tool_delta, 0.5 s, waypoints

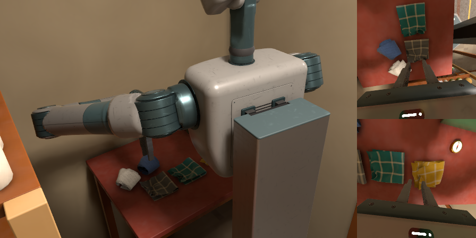R 80 879 1214, 15 99 -1, 85 -13 50, 33. L -188 798 1083, 3 100 -5, 56 -6 -83, 40. Base. Camera 980, -4 50 86, 100 7 0

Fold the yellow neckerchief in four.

R534517537516506551501 L501500500500500500501 B500500500
